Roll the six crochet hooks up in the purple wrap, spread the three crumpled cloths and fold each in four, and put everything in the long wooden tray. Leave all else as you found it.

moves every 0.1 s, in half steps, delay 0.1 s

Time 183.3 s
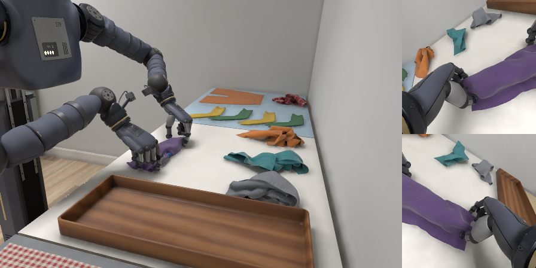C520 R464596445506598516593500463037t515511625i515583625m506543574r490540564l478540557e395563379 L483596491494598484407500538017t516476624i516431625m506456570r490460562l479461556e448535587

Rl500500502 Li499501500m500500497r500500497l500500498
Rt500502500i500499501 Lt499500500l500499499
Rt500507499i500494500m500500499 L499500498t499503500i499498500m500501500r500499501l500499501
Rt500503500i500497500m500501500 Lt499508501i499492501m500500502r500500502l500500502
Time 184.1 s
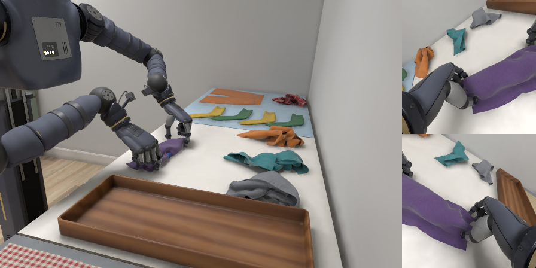C520 R464596445506598516593500463021t515522623i515572624m506544571r490540563l479540557e395563379 L483596491494598484407500538032t515486624i515421625m506457574r490459565l479461559e448536587

Rt500503500i500498500m500500497r500500497
Rl500500498 Lt500497500i500503500
Rt500499501i500501501m500500499r500500499l500500499 Lt500493500i500506500m500500499
Rt500496501i500504501m500500503r500500502l500500502 L499498498t501487499i501511499m500500497r500500497l500499498
Rt500494501i500506501m500500505r500501504l500499504 Lt501484498i501514498l501500497
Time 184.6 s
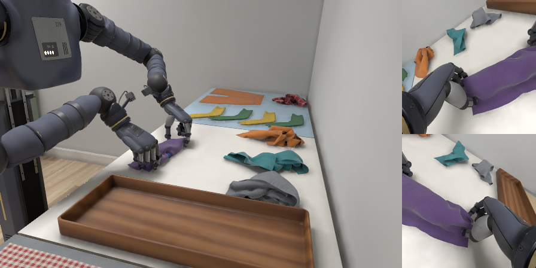C520 R464596445506598516593500463020t515522624i515571625m506544569r490540561l479540555e395563379 L483596491494598484407500538027t515482624i515424626m506457574r490460566l479461559e448536587

Rt500495500 Lt501489498i501509498m500500497r500500497
Rr500500502l500500502 Lt500495499i500504499m500500497r500500497l501499498
Rt500498500m500500501r500500501l500500501 Lm500500497r500500497l500500498
Lt499502501i499498501m500500497l500500498
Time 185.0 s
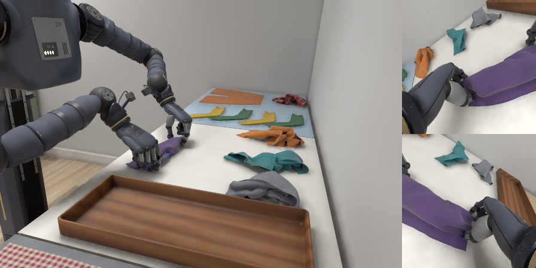C520 R464596445506598516593500463028t515517624i515577626m506544574r491541565l479539559e395563379 L483596491494598484407500538009t516470623i516435624m507457570r490460562l479460556e448536587

Rt500502500i500498500 Ll500500498
R499498503t500508499i500493499m500500499l500500499 L498500501t500504501i500497501m500500501r500499500l500499500
Rt501513498i501487498m500500497r499500497l501500497 Lt500506501i500495501m500500504r500500502l500500502
Rt501515497i501485497 Lt500508501i500494501m500500505l501502503
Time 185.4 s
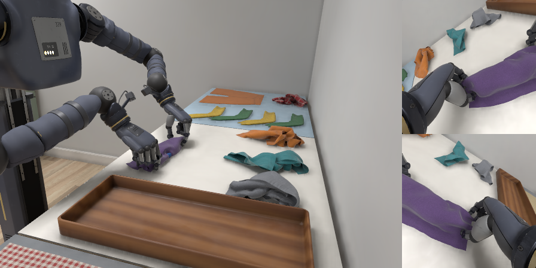C520 R464596446506598516593500463019t515523624i516570625m506544573r490541565l479539558e395564379 L483596491494598484407500538015t515474624i516431625m507457569r490460561l479460555e448536587

Rt501508499i501492499m500500497 Lm500500505r500500502l500501505
Rt500502500i500498500m500500497r500500497l501501497 Lr500500502
Ri499502501m500500497 Lr500500502
Rt499498501m500500497r500500497l500501498 Lr500500502
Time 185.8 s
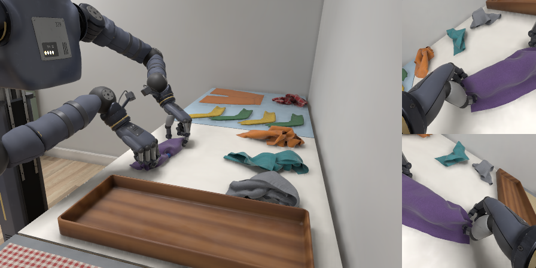C520 R464596446506598516593500463009t516530623i516564624m506544568r490540561l479540554e395564379 L483596491494598484407500538023t515480625i515427626m507457574r490460564l478461560e448536587

Ri499502501r500501498 Lt500498500i500501500r500500502
Rt499498501i499503501m500500501r500500501l500500501 Lt500492499i500506499m500499499r500500501l501500499
Rt500496501i500505501m500500502 L499500498t501487498i501512498m500500497r500499498l501500497
Rt500494501i500506500 Lt501485497i501515497r500500497
Rm500500502r500500502l500500502 Lt501491498i501509498m500500497
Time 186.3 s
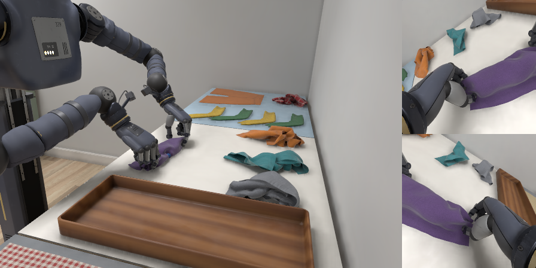C520 R464596446506598516593500463015t515526624i515568625m507544569r490540561l479540555e395564379 L483596491494598484407500538007t516469623i516437624m507457572r490459563l479461557e448536587

Rm500500502r500500502 Lt500497500i500503500m500500497r500500497l501500497
Rt500502500i500498500m500500505r500500504l500499504 Li500499501l500500498
Rt500507499i500495500m500500503 Lt499503501i499497501m500501500r500500499l500500499
Rt501513497i501490498m500500499r500500499l501500500 L498500501t499506501i499495501m500500502r500500502l500500502
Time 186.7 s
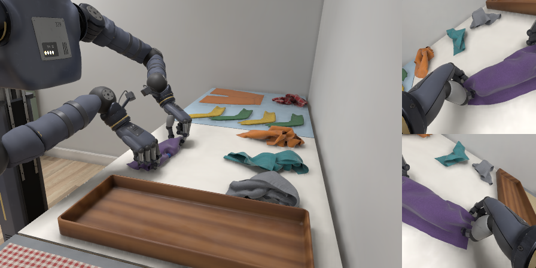C520 R464596446506598516593500463016t515525624i515569625m507543573r490540565l478539559e395564379 L482596491494598484407500538003t516466623i516439624m507457569r490460561l479461555e448536587

Rt501516496i502487497r500500497l501501497 Lt499507501i499494501r499500504
Rt501511497i501490497m500500497 Li499495501m500500502r500500504
Rt500504500i500497500m500500497r500500497l501500498 Lt500504501m500500502r500500502l500500502
Rt500501500i500499500m500500497r500500497l500500498 Lt500499500i500502500m499500503r500500502l500500502
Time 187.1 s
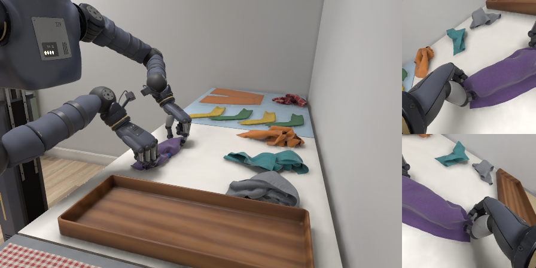C520 R464596446506598516593500463000t516538621i517558623m507543570r490540562l479540556e395564379 L482596491494598484407500538013t515473624i515434625m507457571r490460565l479461557e448536587

R498500501t500505499i500496499m500500497l500500498 Lt501494499i501504499r500500501
Rt500505499m500500497r500500497l500500498 L499500498t501488498i501510498m500499498r500499498l500499499
Rt500502500i500498500m500500497l500501498 Lt502485496i502512496m500500497r500500497l501500497
Rt500499501i500501501m500500497r500501498l500501498 Lt501489497i501510497m500500497
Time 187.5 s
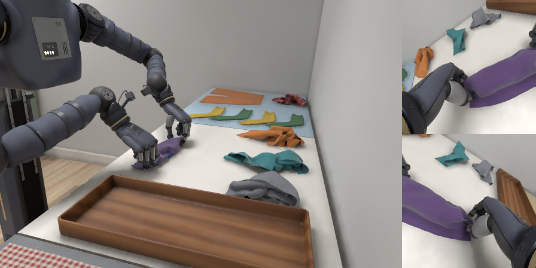C520 R464596446506598516593500463000t516539622i516558623m507544566r490540559l479540554e395564379 L482596491494598484407500538003t516466623i516439624m506457572r490459565l479461558e448536587

Rt500500501i500499500m500501498 Lt501492498i501507498m500500497r500500497l501499498
R501500502t500506498i501494498r500501499l500501499 Lm500500497r500500497l500500498
Rt500508497i501491497r499501499 L498498501t500494498m500500497l500500498
Rt500508497m500501499l500501499 Lt500493498i501507498m500500497r500500497l500500498
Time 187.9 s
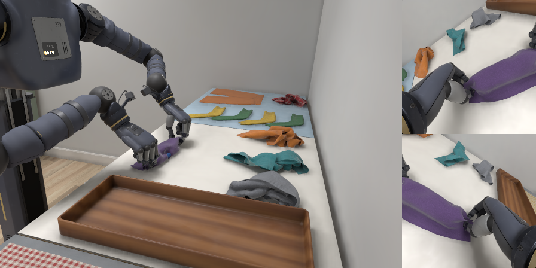C520 R464596446506598516593500463000t516540622i516558623m507544564r490541558l478541552e396564379 L482596491494598484407500538000t516461622i517443623m506457568r490460561l479460555e448536587

Rr500501499 L500500500m500500497l500499498
Rr500501499 Lt500493498m500500497r500499497l500499498
Lt500492498i501508498l500499498
Lm500499498
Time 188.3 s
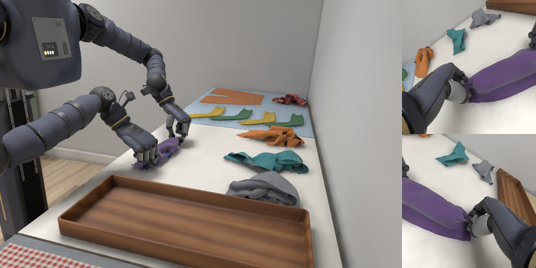C520 R464596446506598516593500463000t516540622i516557623m507545563r490542556l478542551e396564379 L482596491494598484407500538000t516461622i516443624m506457565r491459558l479459552e448536587

Lr499499499l500499499
Lt501490497i502509497r499499499l500499499
Li502510497m500499499
Lr500499499
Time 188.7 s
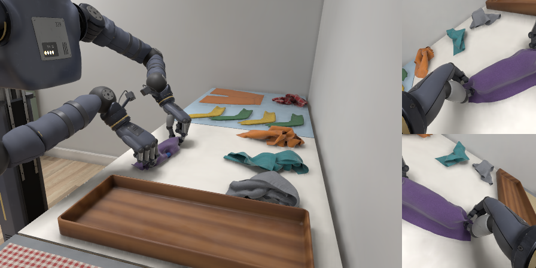C520 R464596446506598516593500463000t516540622i516557623m507545563r490543556l478542551e396564379 L482596491494598484407500538000t516461623i517443624m506455563r490458557l478458551e448536587

Lr500498499
Lt500489496i501511496
hold
hold
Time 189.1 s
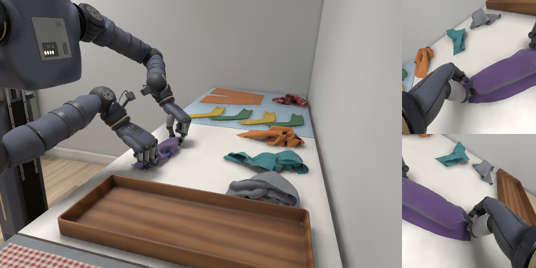C520 R464596446506598516593500463000t516540622i516557623m507545563r490543556l478542551e396564379 L482596491494598484407500538000t516461623i516444624m506455562r490457556l478458551e448536587

hold
hold
hold
hold
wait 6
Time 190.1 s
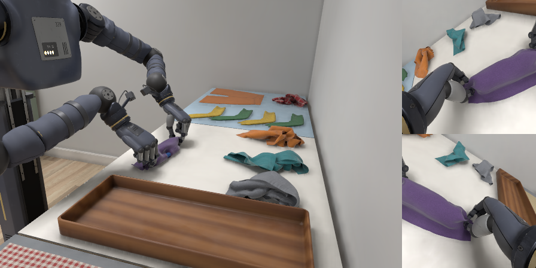C520 R464596446506598516593500463000t516540622i516557623m507545563r490543556l478542551e396564379 L482596491494598484407500538000t516461623i516444624m506455562r490457556l478458551e448536587

hold
hold
hold
hold
R499498498 L500498500
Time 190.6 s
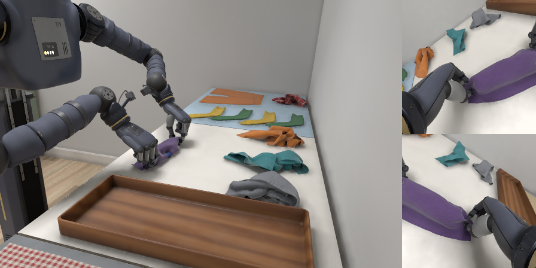C520 R464596446506598516593500463000t516540622i516557623m507545563r490543556l478542551e396564379 L482596491494598484407500538000t516461623i516444624m506455562r490457556l478458551e448536587

R498496496 L501496502
R498494496 L502494504
R498494496 L502494504
R498494496 L502494504
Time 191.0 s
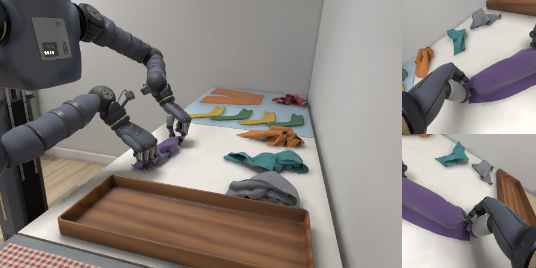C520 R464595445506598516593500463000t516540622i516557623m507545563r490543556l478542551e395563379 L482595492494598484407500538000t515461623i516444624m506455562r490457556l478458551e448535588

R499494498 L501494502
R499494498 L501494502
R498492496 L502494504
R498494496 L502494504
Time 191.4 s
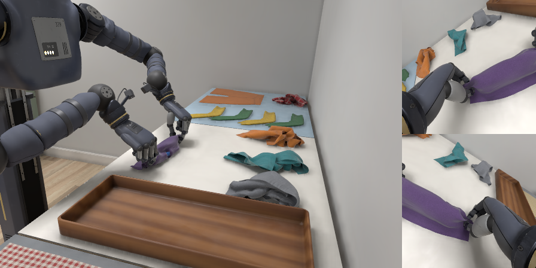C520 R463594445506598516593500463000t516540622i516557623m507545563r490543556l478542551e395563378 L483594492494598484407500538000t515461623i516444624m506455562r490457556l478458551e448534588

R499494498 L501494502
R499496498
hold
hold
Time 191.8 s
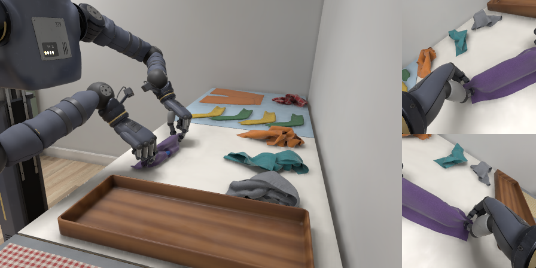C520 R463593444506598516593500463000t516540622i516557623m507545563r490543556l478542551e395563378 L483593492494598484407500538000t515461623i516444624m506455562r490457556l478458551e448534589

hold
hold
hold
hold
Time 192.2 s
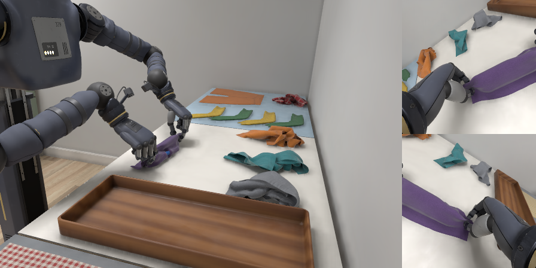C520 R463593444506598516593500463000t516540622i516557623m507545563r490543556l478542551e395563378 L483593492494598484407500538000t515461623i516444624m506455562r490457556l478458551e448534589

hold
hold
hold
hold
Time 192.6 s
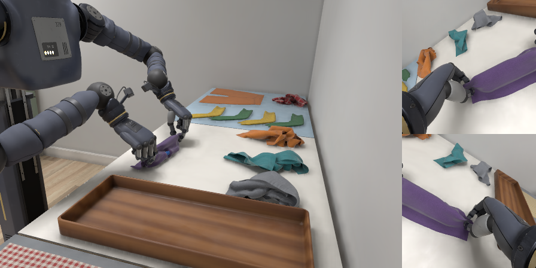C520 R463593444506598516593500463000t516540622i516557623m507545563r490543556l478542551e395563378 L483593492494598484407500538000t515461623i516444624m506455562r490457556l478458551e448534589

hold
L499498503
R499498498
R498498496 L502498504
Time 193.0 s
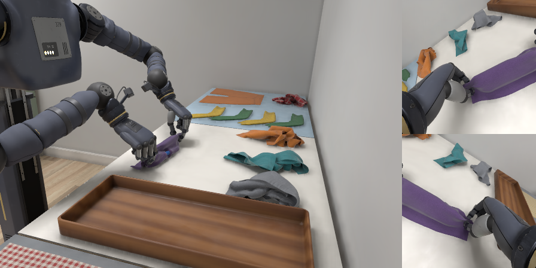C520 R463593444506598516593500463000t516540622i516557623m507545563r490543556l478542551e395563378 L483593493494598484407500538000t515461623i516444624m506455562r490457556l478458551e447534589

R498498496
R498498496 L502498504
R498498496 L502498504
R498500496 L502498504
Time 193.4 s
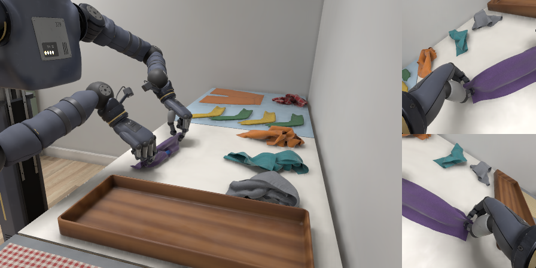C520 R463593443506598516593500463000t516540622i516557623m507545563r490543556l478542551e395562377 L483593493494598484407500538000t515461623i516444624m506455562r490457556l478458551e447533589

R498500496 L502498504
hold
hold
L501500502
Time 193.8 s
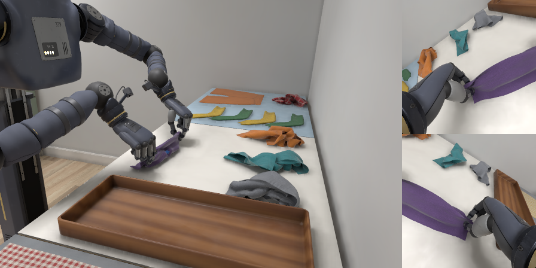C520 R463593443506598516593500463000t516540622i516557623m507545563r490543556l478542551e395562377 L483592494494598484407500538000t516461623i516444624m506455562r490457556l478458551e447533590

hold
hold
hold
R503502497500498500500 L500502500500496500500
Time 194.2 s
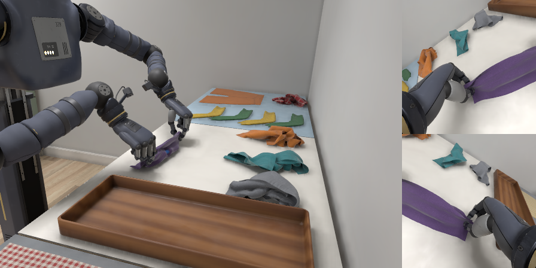C520 R463593443506598516593500463000t516540622i516557623m507545563r490543556l478542551e395562377 L483592494494598484407500538000t516461623i516444624m506455562r490457556l478458551e447533590

R507504497500496500500 L497506499500494500500
R511506495500494500500 L497508499500494500500
R512508497500494500500 L499506498500494500500
R510508498500494500500 L499506498500494500500
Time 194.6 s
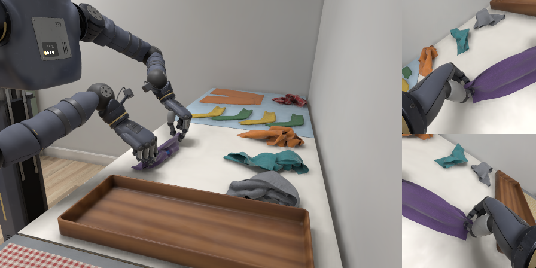C520 R465594443506598517594500466000t516540622i516557623m507545563r490543556l478542551e395562376 L483594493494598483406500533000t515461623i516444624m506455562r490457556l478458551e447535589

R511506500500494500500 L498506496500494500500
R511506500500494500500 L497506497500494500500
R511506500500494500500 L497506497500494500500i502510496
L499504498t501493498i501507498m500500502r500501502l500501501
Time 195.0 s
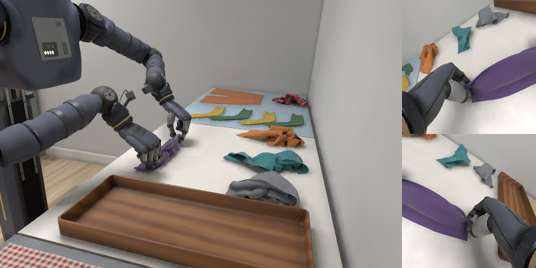C520 R467595443505598517596500470000t516540622i516557623m507545563r490543556l478542551e395561375 L483595493495598483404500529000t515461623i516444624m506455562r490457556l478458551e447536588

R502500499i501493498 L500502500t500502500i500499500m500501507r500502505l501501503
R499500498t500503499i501497499m500500502r500500502l501499501 Lt500512501i499490501r500504507l501502507
Rt499494501i499504501m500499503r500498506l501499503 Lt500513501i499489501m500501509r500502507l500502505
Rt499488502i499509502m499499510r500498505l501498507 Lt500511501i499490501r500501505l500501502
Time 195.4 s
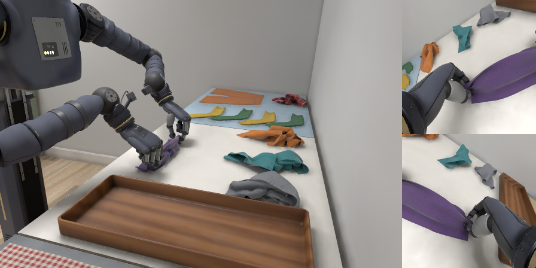C520 R467595442505598517596500471000t516539622i516558624m507545564r490542558l479541552e395561375 L483595493495598483404500528008t515469624i516437625m507456570r490460563l479460556e447537588

Rt499487502i499510502m499499506r500498507 Lt499504500i499496500m500501504r500499503l500500502
Ri499506501l500499504 L501500502t500501500m500500502r500500502
Rt500496500m500500502r500500504l500499502 Ll501501502
Rt500499500 L500500500l500500501
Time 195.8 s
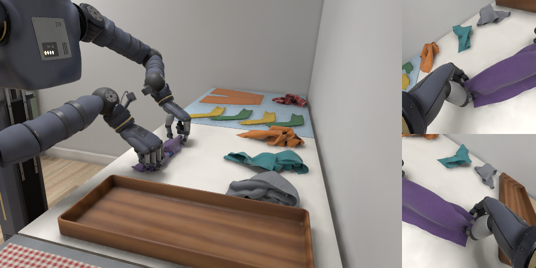C520 R467596442505598517596500471013t515527624i515567625m506544571r490540565l479539558e395561375 L483595493495598483404500529014t515474624i515433625m507457574r490460566l478461558e447537588

Rt500497500i500503500m500500502l500500501 Lt500504500i500496500l500500501
Rt500494500i500506500m500500502 Lt500506500i500494500l500500501
Rm500500502
hold
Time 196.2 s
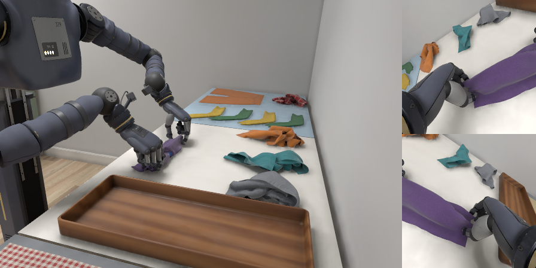C520 R467596442505598517596500471019t515523624i515570625m506544573r490540566l478539559e395561375 L483595493495598483404500528020t515478624i515429625m507456574r490460566l478461559e447537588

hold
hold
Rt500496500i500504500 Lt500504500i500496500
R499500498t500493500i500507500 L501500502t500506500i500494500
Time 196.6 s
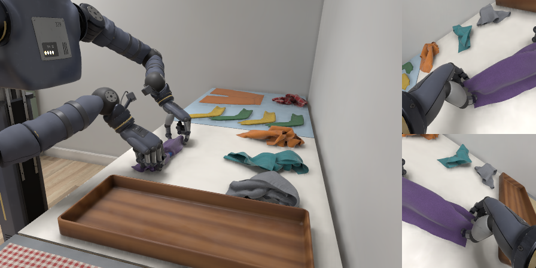C520 R467596442505598517596500471023t515520624i515573626m506544574r490540566l478539559e395561375 L483595493495598483404500529024t515480624i515426625m507456574r490460566l478461560e447537588

Ri500506500
hold
hold
hold
R499498498500498500500t500501500e504492494 L498498501
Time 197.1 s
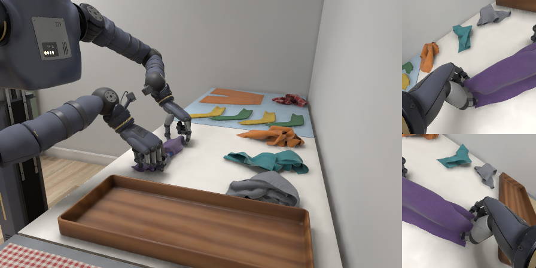C520 R467596442505598517596500471032t515514624i515579625m506544574r490540566l478539559e395561375 L483595493495598483404500529032t515485624i515421625m507456574r490460566l478461560e447536588

R498486496497492499500 L500486504502506499500
R497474493497488499500t500502500i500499500 L500474511504512498500t500498500i500501500
R495470489498486501500t500501500 L501470513504516498500t500499500
R495472489498484501500 L501472513502516499500t500499500
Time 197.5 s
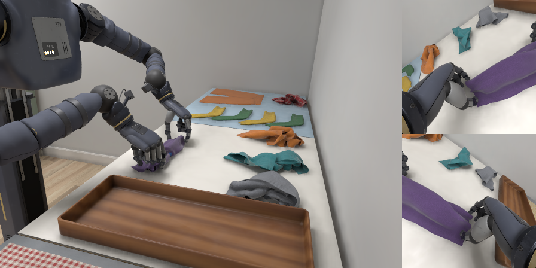C520 R467592441504599516597500477031t515515624i515579626m506544574r490540566l478539559e396557371 L483592495495599485406500534031t515484624i515421625m507456574r490460566l478461560e447532590

R493476490496484502500t500505500i500495500m500500499r500500499l500500499 L499476513502516499500t500495500i500505500m500500499r500500499l501500499
R492480491496484500500t500502500i500498500m500500501r500500499l501500500 L499478513502516499500t500500501i500501500m499500500r500499500l501500500
R492482491497478499500t500504500i500495500m500500499 L499482513504522498500t500495500i500505500m500500499r500500499
R492486491497472497500t500499500i500499500m500500501r500500501l500500501 L497486514503528497500t500501500i500501500m500500501r500500501
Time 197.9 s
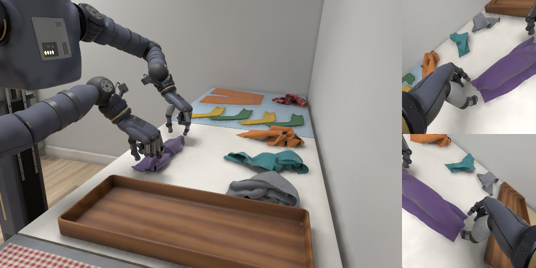C520 R465587439502599513600499490026t515518624i515576626m506543574r490540566l479539559e395553367 L483587498494599487411500546027t515482625i515424625m506456574r490460566l479461559e445527594

R491486489495468498500t500500501 L496488515502532495500t500499500
R489488490495466498500t500499500i500499500 L496488517502532495500t500499500i500501500
R489488490497468497500t500504499i500495499m500500499r500500499l500500499 L496488517502532495500t500499500i500501500
R487490490497468497500t500501500i500499500m500500499r500500499l501500500 L495490518502532495500i500501500
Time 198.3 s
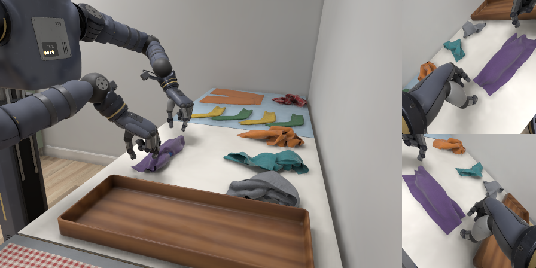C520 R463584436501599510599498515025t515518624i515574626m506543575r490540567l478539560e392546360 L482584501495599491425502566025t515481625i515426625m506456575r490460566l479461559e442520598

R485490491497468497500t500505499i500496499l501500499e488464473 L495490518502534495500t500495499i500505499m500500499r500500499
R484490489497468497500t500502500i500500501m500500501l501500500 L493492518503534497500t500498500i500502500
R484492489495468498500t500503500i500496500m500500501 L493492518502532495500t500495500i500504500
R483494490495468498500i500499500 L491494519502532495500t500499500i500501500
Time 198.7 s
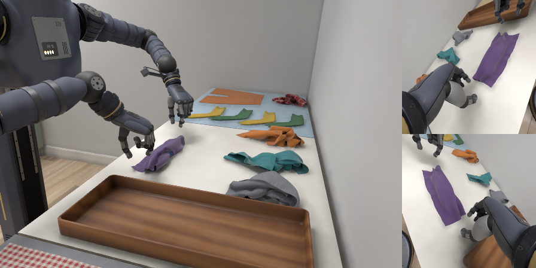C520 R460582434501600507592496538020t515522624i515571625m506543574r490540566l479539559e390539355 L481582505497600494444503583020t515478624i515429625m506457574r490460566l479461559e440515601

R483494490497468497500t500502500i500496499 L492494521502532495500t500497500i500503500
R480494489497468497500t500507499i500493498m500500497r500500498l500500498 L492496521502532495500t500499500i500501500
R480496489497468497500t500501500i500499500m500501500r500500501l500500501 L489496520504534494500t500496500i500503500
R481498491497470497500t500505499i500496499m500500499r500500499l500500499 L491498519502532495500t500501500i500499500
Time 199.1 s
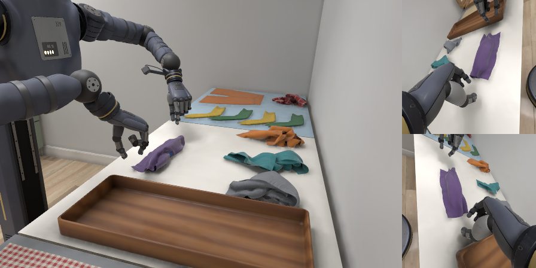C520 R455581431502600504578496562012t515527624i515565624m506543573r490540565l479539558e386533351 L479581510500600496468504595016t515475624i515431625m506457574r490460566l479461559e437512603

R489500494497480499500t500497501i500504501m500500502r500500501l500500501 L494498511501520497500t500501500i499500500
L497500503i500499500
Rr500500501
hold
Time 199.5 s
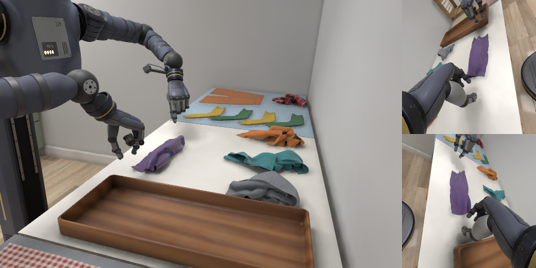C520 R454581430502600503572497569016t515525624i516569625m506543574r490540566l479539559e385532350 L478580512501600496477504597017t515476624i515431625m506457574r490460566l479461559e436511604

hold
hold
L498500501
L498502501
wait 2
